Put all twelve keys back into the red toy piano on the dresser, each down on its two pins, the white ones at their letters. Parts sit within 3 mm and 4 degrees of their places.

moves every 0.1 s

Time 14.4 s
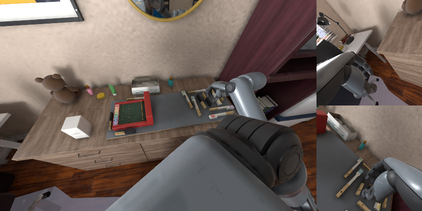C553 R580620351501600500468500595023t517527624i525567624m506566624r487540567e591601242 L348618228500600501589501455023t517473624i525433625m506433625r486432621e410570133 E462552

R542534493500505500500
R542534492500505500500
R540533492500505500500
R535531493500504499500
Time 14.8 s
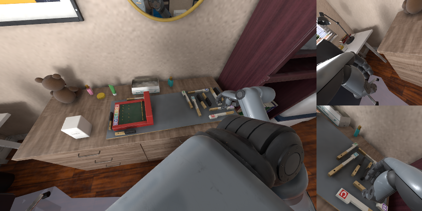C553 R601636348500600500476500597023t517527624i525567624m506566624r487540567e588601236 L348619227500600501590501456023t517473624i525433625m506433625r486432621e410570132 E462552

R527528495500504499500
R517520497500503500500
R509512498
hold
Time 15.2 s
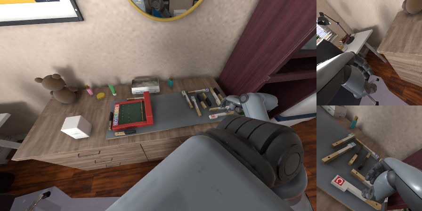C553 R609644346500600500479500598023t517527624i525567624m506566624r487540567e587602235 L348619227500600501590501456023t517473624i525433625m506433625r486432621e410570132 E462552

hold
hold
R498501499
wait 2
R497502498 L497503500
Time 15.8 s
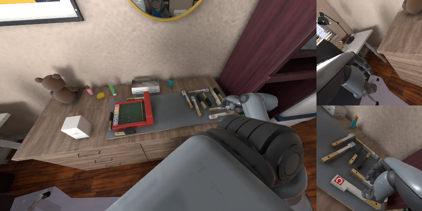C553 R609644347500600500479500598023t517527624i525567624m506566624r487540567e587602235 L348619227500600501590501456023t517473624i525433625m506433625r486432621e410570132 E462552

R496502498 L496504500
hold
hold
hold
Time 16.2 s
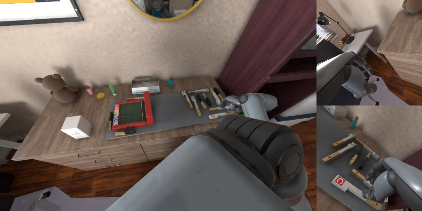C553 R609644346500600500479500598023t517527624i525567624m506566624r487540567e587602235 L348619227500600501590501456023t517473624i525433625m506433625r486432621e410570132 E462552

R500505497500501500500
R502509496
R502514496
R502519496
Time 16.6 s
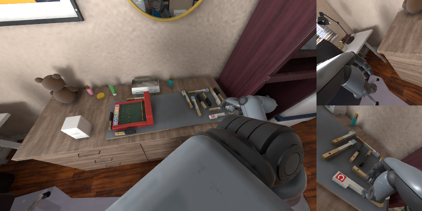C553 R610647345500600500480500598023t517527624i525567624m506566624r487540567e586603235 L348619227500600501590501456023t517473624i525433625m506433625r486432621e410570132 E462552

R501522497
R499521498t500502499i500498500m500499500
R498516499t500506499i500499500
R498510499t500501499i500499500
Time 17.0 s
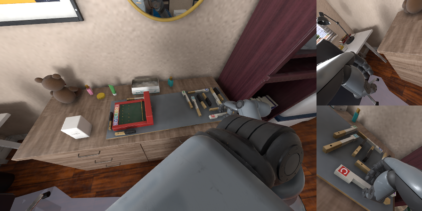C553 R611655345500600500480500598020t517529623i525566624m506566624r487540567e584604235 L348619227500600501590501456023t517473624i525433625m506433625r486432621e410570132 E462552

Rt500504499i500499500m500499500r500500499
R497502499t500498500r500501500
Rt500500501i500498500m500498500
Rt500502501i500496500m500496500
Ri500496500m500496500
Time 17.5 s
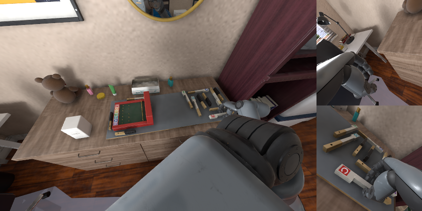C553 R610656345500600500480500598018t517530623i525564624m506564624r487541567e584605235 L348619227500600501590501456023t517473624i525433625m506433625r486432621e410570132 E462552

Rt500505500i500496500m500496500
R498501498t500505500i500496500m500496500
Rt500500499i500496500m500498500
Rt501508497i500497498m500497498r500500499
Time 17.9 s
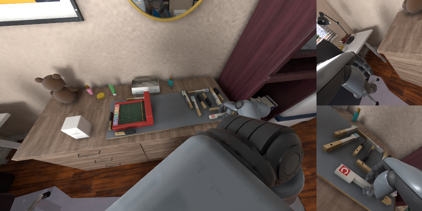C553 R611656345500600500480500598011t517533624i525560625m506560625r487541567e584604235 L348619227500600501590501456023t517473624i525433625m506433625r486432621e410570132 E462552

Rt502518494i499493497m500494497r500500497
Rt503525491i499491496m500491495
Rt502522492r500500497
Ri499489496m500490496r500500497
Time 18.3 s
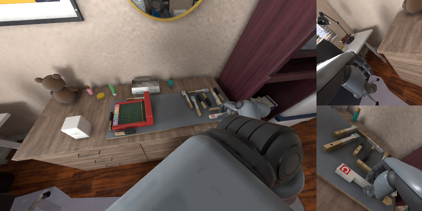C553 R611656345500600500480500598008t517535623i525560624m506559624r487541564e584604235 L348619227500600501590501456023t517473624i525433625m506433625r486432621e410570132 E462552

Rr500500497
Rr500500497
hold
Rt503521492m500490495r500501497
R498500499
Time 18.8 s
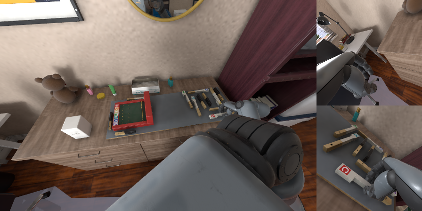C553 R611656345500600500480500598008t517535623i525560624m506559624r487541559e584604235 L348619227500600501590501456023t517473624i525433625m506433625r486432621e410570132 E462552

R498496499
R498489499r500501498
R498479498
R497470498
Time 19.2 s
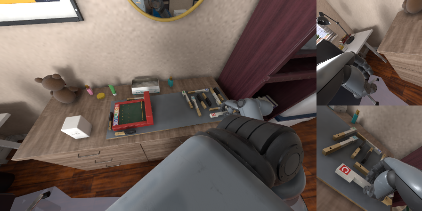C553 R611651345500600500480500598008t517535623i525560624m506559624r486542557e585603234 L348619227500600501590501456023t517473624i525433625m506433625r486432621e410570132 E462552

R496464498
R493461499
R485462500
R475463502
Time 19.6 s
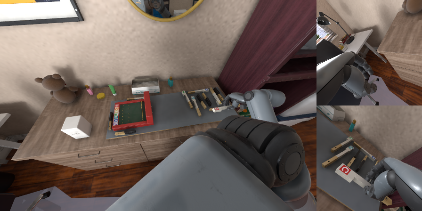C553 R608634345500600500480500598008t517535623i525560624m506559624r486543556e589599234 L348619227500600501590501456023t517473624i525433625m506433625r486432621e410570132 E462552

R462469504
R453478504e503506521
R448489505
R446497506
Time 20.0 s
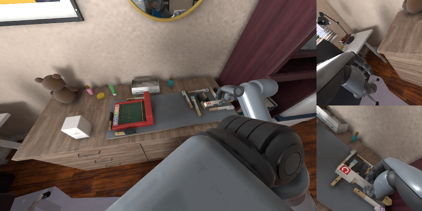C553 R590623347500600500481500598008t517535623i525560624m506559624r486543556e588601236 L348619227500600501590501456023t517473624i525433625m506433625r486432621e410570132 E462552

R445501506
R445502506500500500500
R445502506
R445502505
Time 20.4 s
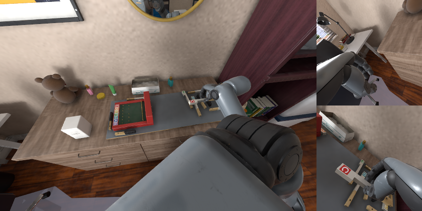C553 R566623350500600501481499598008t517535623i525560624m506559624r486543556e586605242 L348619227500600501590501456023t517473624i525433625m506433625r486432621e410570132 E462552

R446502506
R446502506499500500500
R445502506
R445502506500500500500
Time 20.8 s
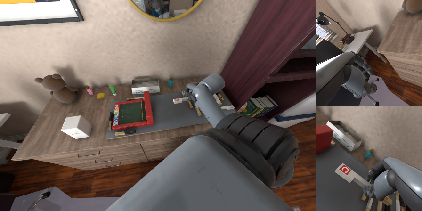C553 R544623353500600500481500598008t517535623i525560624m506559624r486543556e582610254 L348619227500600501590501456023t517473624i525433625m506433625r486432621e410570132 E462552

R445502506
R445501506
R444501506
R445502506
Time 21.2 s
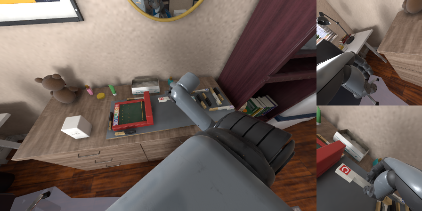C553 R520623356500600501481499598008t517535623i525560624m506559624r486543556e575615270 L348619227500600501590501456023t517473624i525433625m506433625r486432621e410570132 E462552

R445502506
R445501506
R445501506
R445501506499501501500
